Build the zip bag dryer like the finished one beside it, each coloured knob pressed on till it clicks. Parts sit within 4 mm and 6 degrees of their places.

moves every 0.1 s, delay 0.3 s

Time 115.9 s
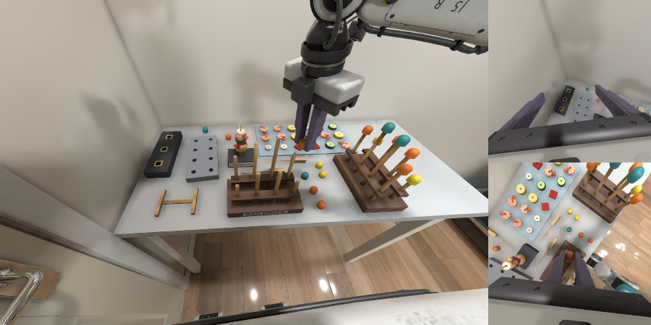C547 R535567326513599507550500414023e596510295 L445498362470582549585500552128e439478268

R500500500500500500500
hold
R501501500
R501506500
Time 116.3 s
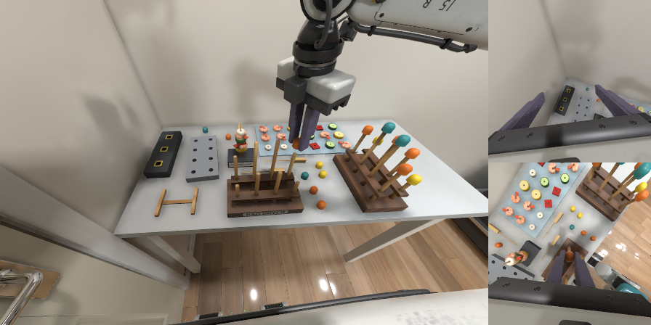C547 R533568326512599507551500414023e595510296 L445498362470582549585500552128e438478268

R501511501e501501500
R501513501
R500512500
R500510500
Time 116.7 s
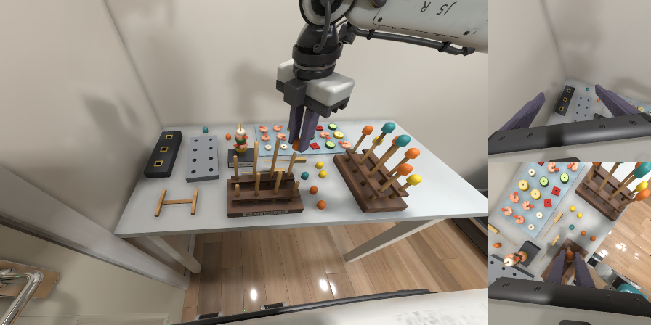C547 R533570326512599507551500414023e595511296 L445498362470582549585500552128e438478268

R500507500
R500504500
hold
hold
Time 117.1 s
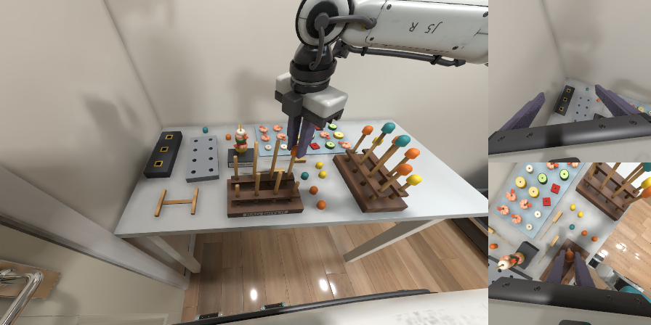C547 R533575326512599507551500414023e596513296 L445498362470582549585500552128e438478268

R500502500
R500505500
R500507500
R500508500
R500511500
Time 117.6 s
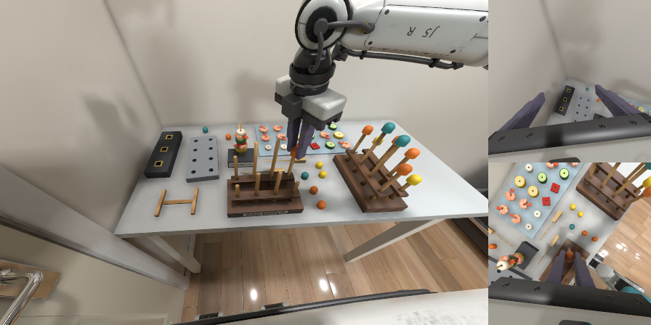C547 R533576326512599507551500414023e596513297 L445498362470582549585500552128e438478268

R501513500
hold
hold
R501509500
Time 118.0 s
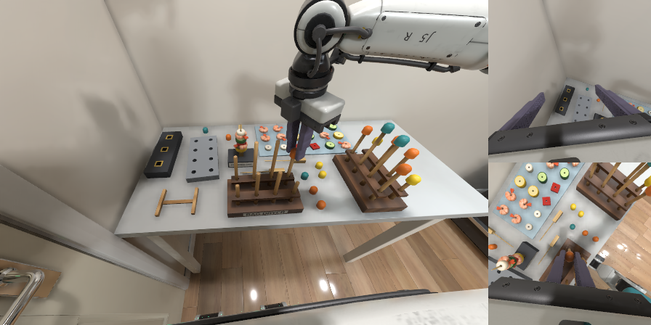C547 R533577327512599508551501414023e596514297 L445498362470582549585500552128e438478268

R501506500
R501503500
R501500500499500500517
hold
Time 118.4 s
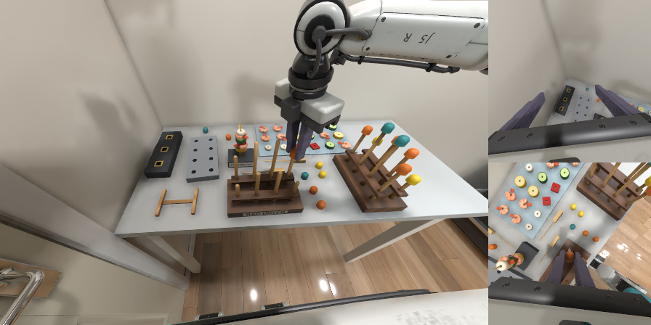C547 R533577327512599508551501414023e596514297 L445498362470582549585500552128e438478268

R500499500
hold
hold
hold
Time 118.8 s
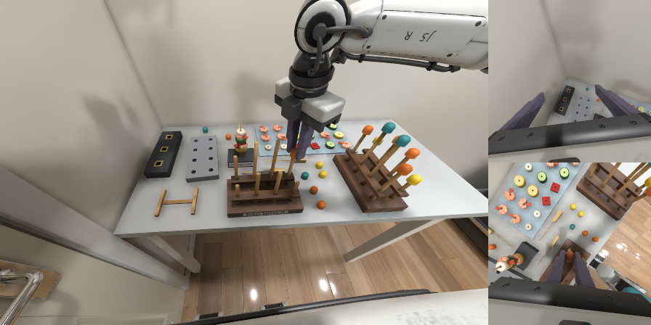C547 R533576327512599507551500414023e596514297 L445498361470582549585500552128e438478268

hold
hold
R500499500
R500491500
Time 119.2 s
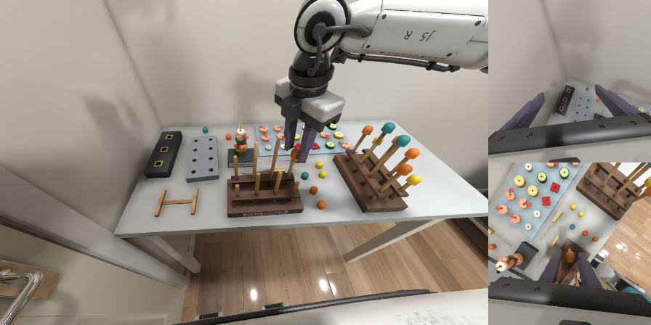C547 R533576327512599507551500414040e596514297 L445498362470582549585500552128e438478268

R501483500500499500500
R510483503500494500500
R521491507500489500500
R530509511500486500500
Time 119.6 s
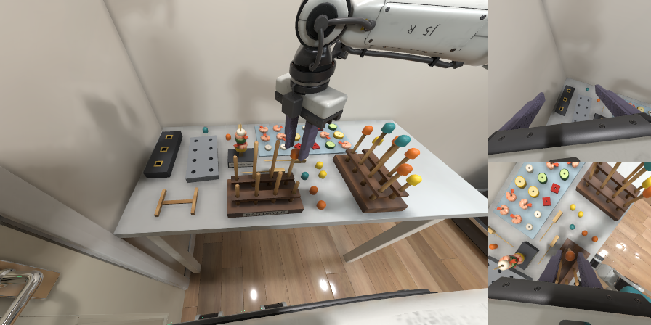C547 R534572327512599507551500414040e596512296 L445498362470582549585500552128e438478268

R534526512500484499500
R534534512500483499500e528519485
R534534512500483500500e527518483
R535533512500483500500
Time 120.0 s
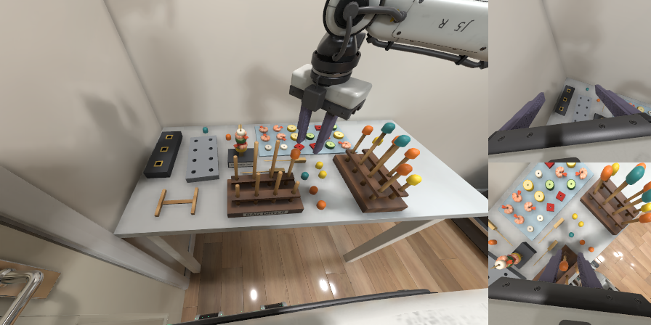C547 R545576331510599510568500427040e605517292 L445498362470582549585500552128e438478268

R534534512500483500500
R532536511500483500500
R528536509500485499500
R517530506500491499500
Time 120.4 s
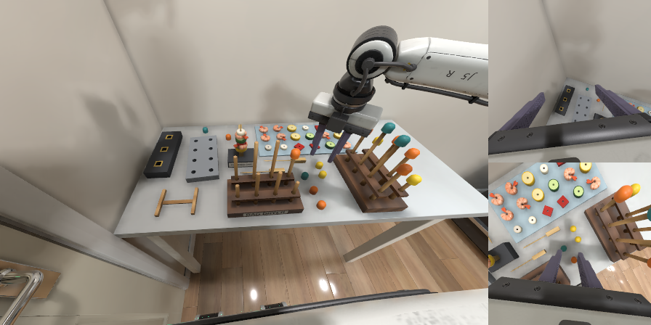C547 R561591336507599512585500447040e616526284 L445498362470582549585500552128e438478268

R507522502
R502512500501499500500
hold
hold
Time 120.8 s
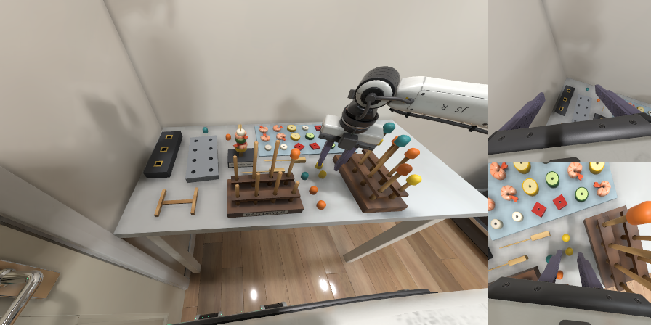C547 R569603339506599512592499460040e620531281 L445498362470582549585500552128e438478268

hold
R499509501
R499518501499501501500
R499522501
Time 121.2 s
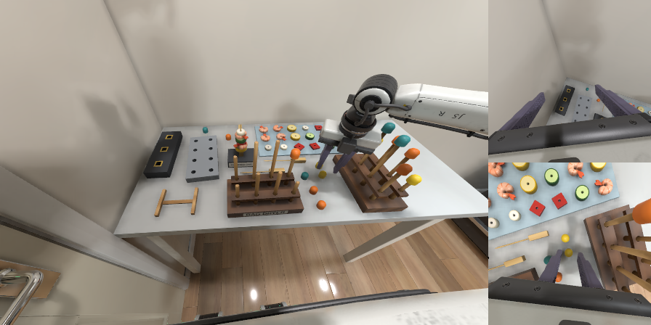C547 R569605339506599513592500460040e621532280 L445498362470582549585500552128e438478268

R499520501
R500512500
hold
hold
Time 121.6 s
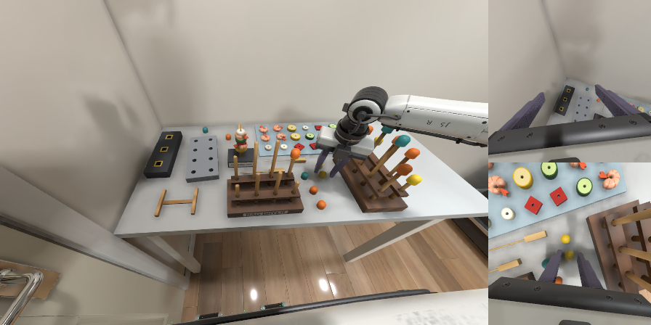C547 R569613339505599512592500460040e620534281 L445498362470582549585500552128e438478268

R500500500501500500460
hold
hold
hold
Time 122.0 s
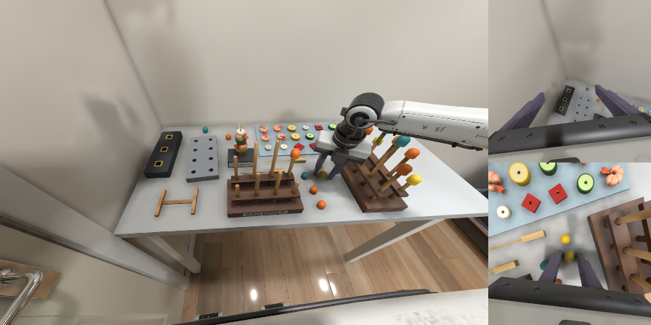C547 R569615339505599513591500460040e620535281 L445498362470582549585500552128e438478268

hold
hold
hold
hold
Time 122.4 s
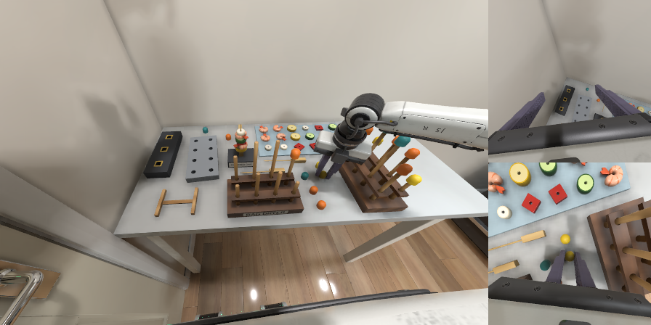C547 R569615339505599513591500460023e620535281 L445498362470582549585500552128e438478268

R499490499e499492500
R499479495500499500500e502491497
R495474480499495500500e507491490
R492474464499492500500e511492484
R489473458500491500500
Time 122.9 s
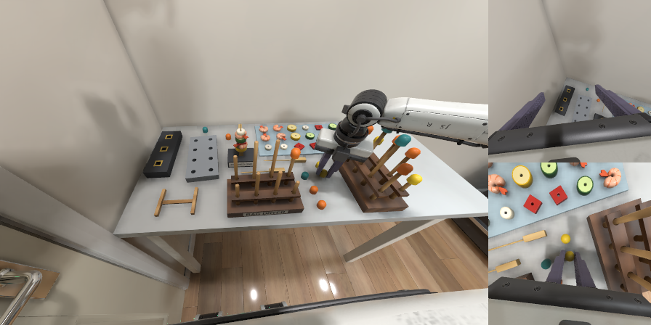C548 R569610338505599513592500460023e621533280 L445498362470582549585500552128e438478268

R486471458500490500500
R479470463499489499500
R472469471498489500500
R464470481498489500500
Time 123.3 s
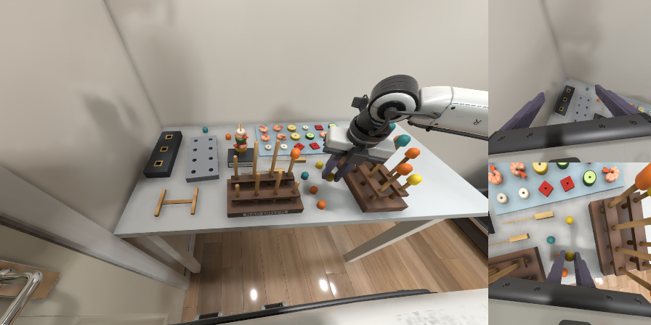C547 R565599324504599514596501471023e625530274 L445498362470582549585500552128e438478268

R458471489499490500500
R456472496500490500500e469476529
R457475499500491501500
R469488499500493501500
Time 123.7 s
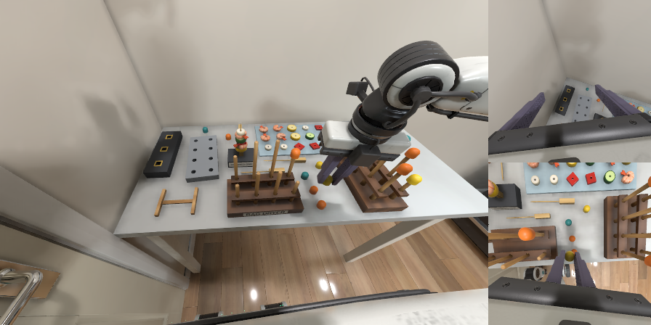C547 R548584312502599514599500490023e619523281 L445498362470582549585500552128e438478268

R482500500500496501500
R492503501
hold
hold
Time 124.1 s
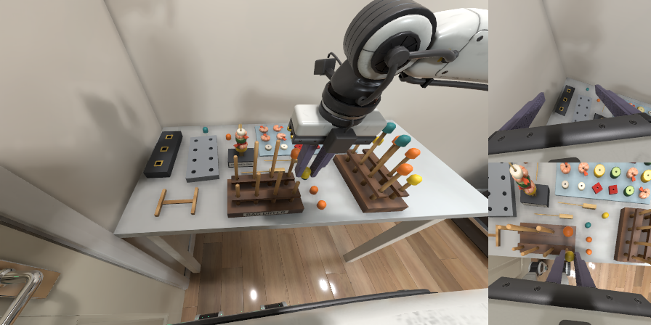C547 R535578312500599514600500500023e609517289 L445498362470582549585500552128e439478268

hold
R502506499
R503511499
R502514500
R500514500
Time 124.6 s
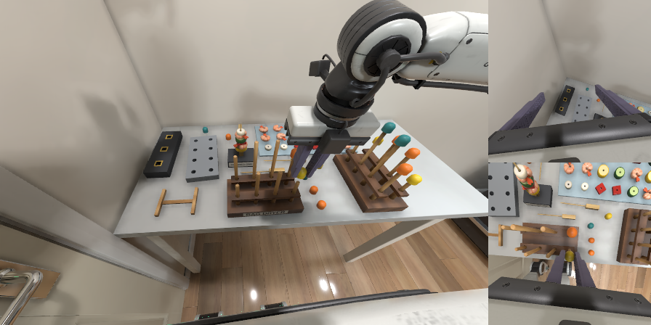C547 R534579312499599514600501500023e609517289 L445498362470582549585500552128e438478268

R500512500
R500508500
R500504500
hold
